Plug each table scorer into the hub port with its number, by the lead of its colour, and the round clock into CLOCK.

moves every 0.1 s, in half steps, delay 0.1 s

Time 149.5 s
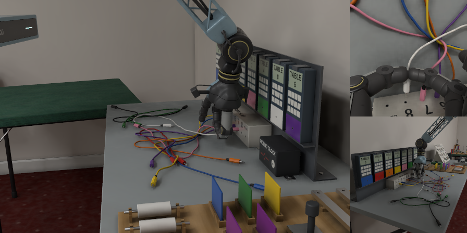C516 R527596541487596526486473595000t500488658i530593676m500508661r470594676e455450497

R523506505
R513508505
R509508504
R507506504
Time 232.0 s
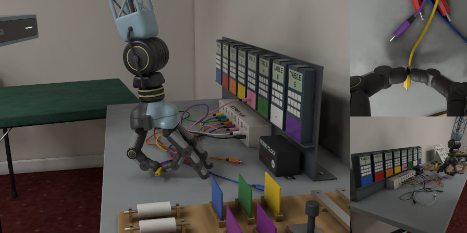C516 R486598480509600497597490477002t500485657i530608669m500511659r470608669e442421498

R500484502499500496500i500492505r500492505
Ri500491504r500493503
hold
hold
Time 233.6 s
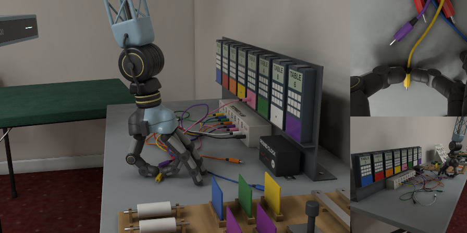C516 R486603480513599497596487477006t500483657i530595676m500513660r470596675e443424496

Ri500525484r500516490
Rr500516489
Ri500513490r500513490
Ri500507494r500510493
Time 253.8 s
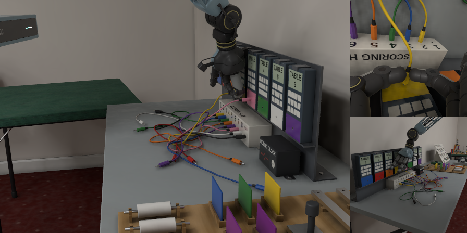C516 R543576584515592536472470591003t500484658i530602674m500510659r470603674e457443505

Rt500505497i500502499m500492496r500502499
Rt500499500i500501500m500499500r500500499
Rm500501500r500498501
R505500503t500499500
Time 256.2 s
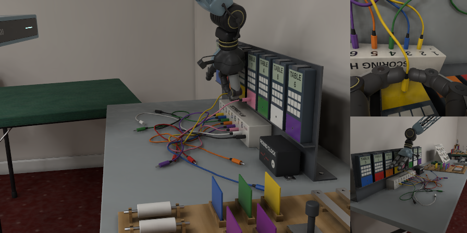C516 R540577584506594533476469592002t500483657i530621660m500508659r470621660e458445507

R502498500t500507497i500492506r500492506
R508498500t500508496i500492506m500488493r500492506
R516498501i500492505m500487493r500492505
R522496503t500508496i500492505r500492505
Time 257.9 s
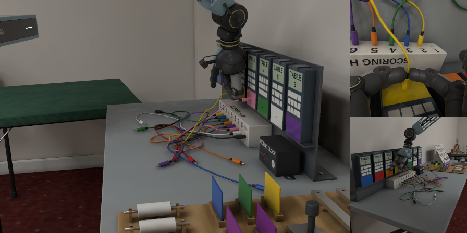C516 R542577584507594533476469592001t500484657i530595677m500509660r470600675e459445508

Rt500499500i500519489m500502498r500515491
R502496500t500496501i500522487m500509500r500516490
Rt500495501m500510500r500519485
R498494500t500495500i500513491m500508500r500513489
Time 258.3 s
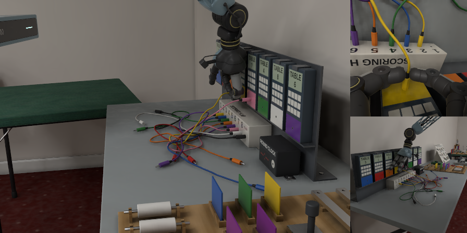C516 R542577584506594533476469592006t500483658i530610668m500512660r470612668e459445508

R496494499i500510492m500504500
R492486500t500499500m500501500
R488480499i500502498
R484480497i500503497
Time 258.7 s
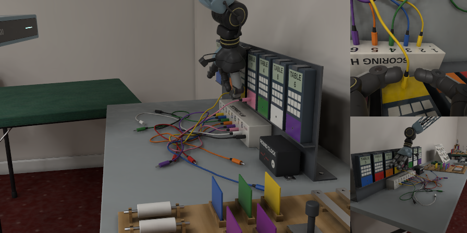C516 R541575584506594533476469592017t500478657i530623659m500519660r470624657e458444507

R482484496
R488492499
R496496501
hold
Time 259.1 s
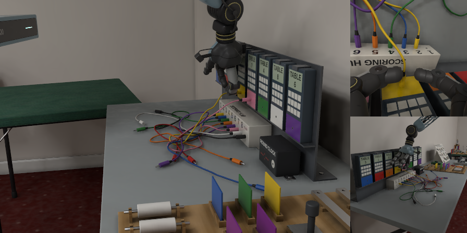C516 R538572583506594533476469592017t500479658i530622659m500519660r470625657e456440506

hold
R483498492t500499500m500501500e491494486
R464496484e482480478
R449496471498504500500e474464476
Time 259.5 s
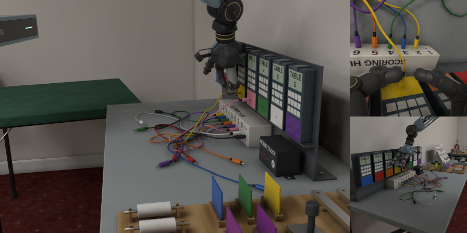C516 R537572583506594533476469592017t500479658i530622659m500519660r470625657e456439505

R441496459496510501500
R436504435493526503500
R438510409489540506500
R437514394486548507500
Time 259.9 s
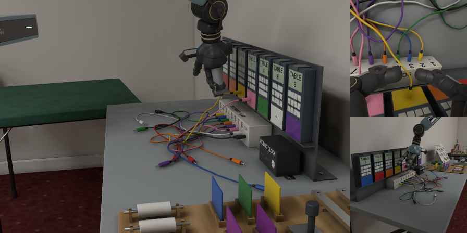C516 R525572574509595530485472595019t500478658i530622659m500520660r470625657e449429502

R437514394484550509500
R435514392484550509500
R437514393485550511500
R437514391487550514500
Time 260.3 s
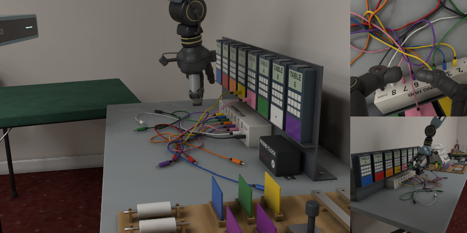C516 R512575552512598516520482596019t500478658i530622659m500520660r470625657e443414508

R439516391489550514500
R440524397489550514500
R446536407491548514500
R463556433493538513500
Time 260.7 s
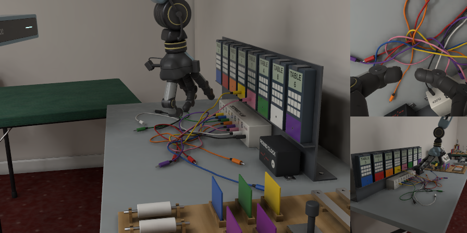C516 R499578529507600505555492583019t500478658i530622659m500520660r470625657e440408510

R478572461496526509500
R491570484497514505500
R497554497497508503500
R500528500
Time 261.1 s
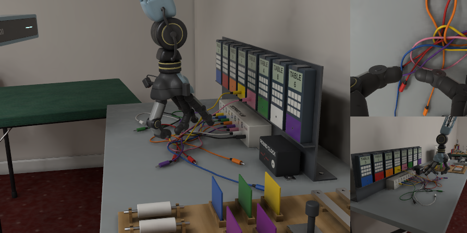C516 R493591519501600502572498570019t500478658i530622659m500520660r470625657e446416510

hold
hold
R500500502
hold
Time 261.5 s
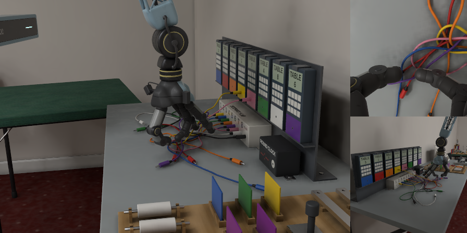C516 R493595519500600501573499569019t500478658i530622659m500520660r470625657e448419512

hold
R511494486500502500500
R525490469
R542484448500504500500
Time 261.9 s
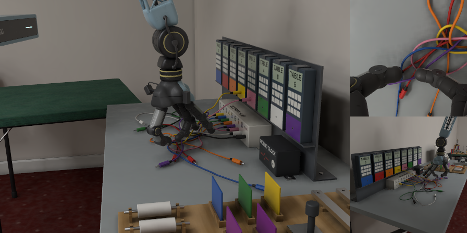C516 R494595518500600501573499568019t500478658i530622659m500520660r470625657e448419511

R550484439500506500500
R541500450500506498500
R525522469
R511540488498502500500
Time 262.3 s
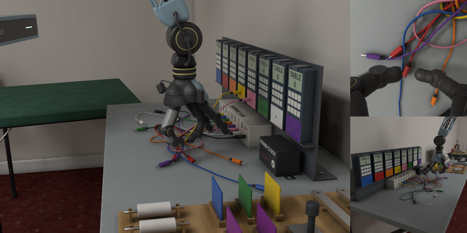C516 R502593507500600501575499566019t500478658i530622659m500520660r470625657e446422503

R505546497
R500544502
R498536500
R498520500
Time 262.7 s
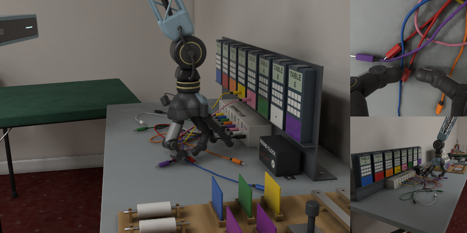C516 R504601506500600500576500565019t500478658i530622659m500520660r470625657e450429503

R500508500
Rt500499502
hold
Ri500503498m500499500
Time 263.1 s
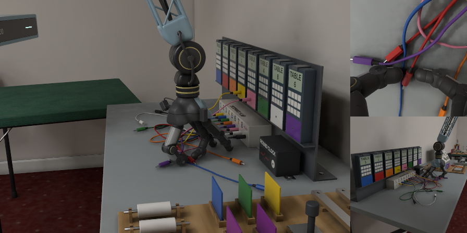C516 R504604505500600500576500565018t500479656i530622659m500520660r470625657e451431503

R502504502t500503502m500495500
Rt500500502
Rt500498502m500495500
Rm500495500
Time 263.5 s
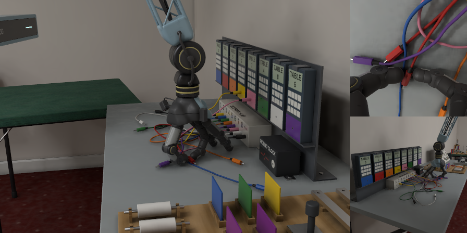C516 R504603505500600500576500565012t500480656i530624657m500516660r470625657e451431503

Rm500495500
Rm500495500
Rm500499500
Rt500506499i500497503m500490494r500497503
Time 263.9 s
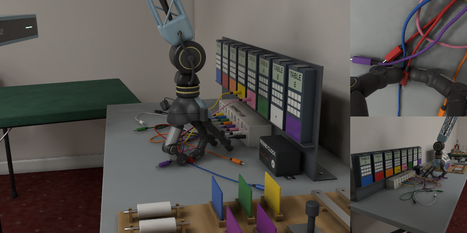C516 R504603506500600500576500565009t500479656i530625657m500511660r470625657e451431504

R500502500t500513495i500493506m500479487r500494505
R502498500502500498500t500519491i500493506m500472480r500493506
R502492502i500492506r500492506
R500484502503500497500t500518491i500492506m500473481r500492506
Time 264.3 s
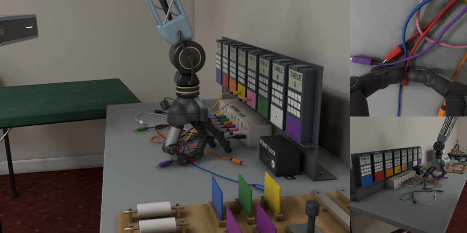C516 R504603505501600500576499565003t500482656i530619662m500508658r470619662e451431503

R500470502505500495500t500518490i500492506r500492506
R498462500506500493500i500492505r500492505
R494466499508500493500i500492505m500472480r500492505
R495472503508500493500i500492505r500492505
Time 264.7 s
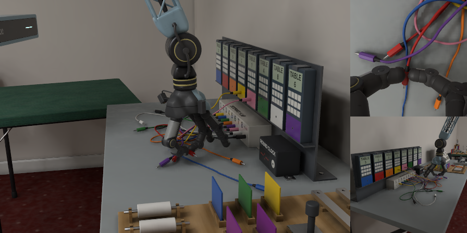C516 R504597506505600503576494565003t500482656i530609669m500509659r470609669e447426500

R496484501i500492505r500492505
Ri500492504r500492505
R502500500500500500500
hold
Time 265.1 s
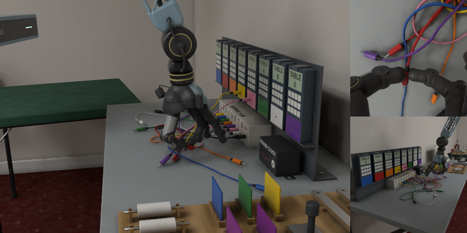C516 R503594506507600506576491565003t500482657i530599675m500509659r470600674e443423497

Ri500496501m500472479r500499500
R498496500
R498480500500496500500
R499460504498490500500r500498501e478472495
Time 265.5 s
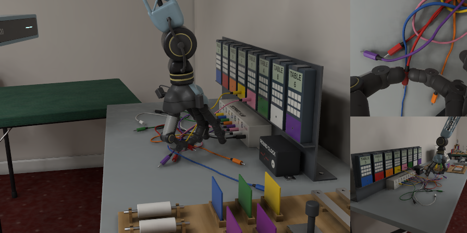C516 R503594506507600506575491565003t500482657i530594676m500509659r470598675e443423497

R500434529496480499500
R499422561494470499500
R500440594495464497500
R499474620495462497500
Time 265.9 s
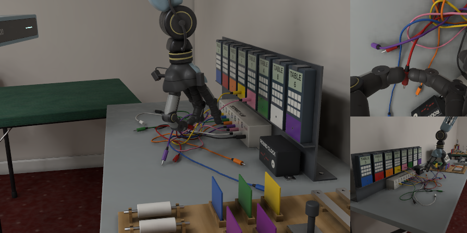C516 R503580514508600504564492577003t500482657i530594676m500509659r470596676e439414500

R498498633494464499500
R498502635494464499500
R498500635495464497500
R496500632495464495500
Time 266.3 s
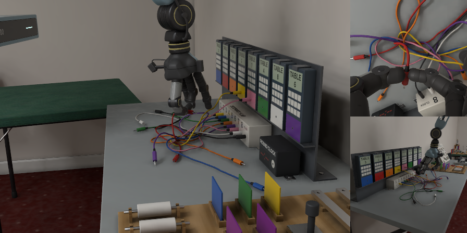C516 R503579541509600502541494591003t500482657i530594676m500509659r470596676e444409518

R498500635495464495500
R498498635495464495500
R496498632497464495500
R496500632497464493500
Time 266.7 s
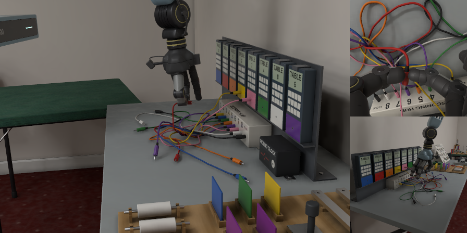C516 R503579569512599501515497599003t500482657i530594676m500509659r470596676e448407540

R501504631497466493500
R507508628497466493500
R525524602499472494500
R543544568499478496500
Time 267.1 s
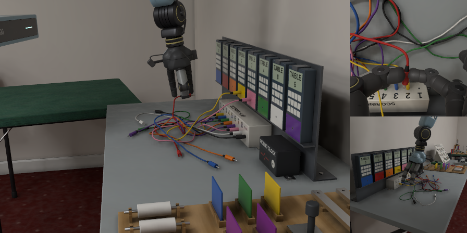C516 R504580596516599503490499600003t500482657i530594676m500509659r470596676e449408560

R558558537500486498500
R563562520500490498500
R556554508500494498500e537566489
R544540505501496496500e526552491
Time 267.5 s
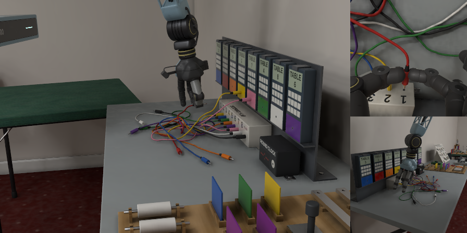C516 R515592603516599503480500598003t500482657i530594676m500509659r470596676e457422565

R526522501e513528495
R508506500500498498500e504508501
R500500500e499498504
hold
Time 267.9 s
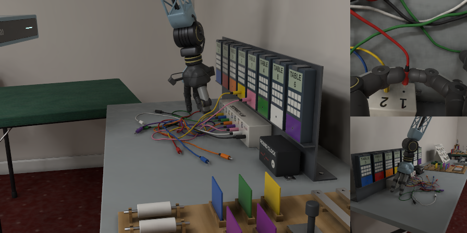C516 R520596604517598504478500598003t500482657i530594676m500509659r470596676e461429563

hold
hold
R516500501
R530504504
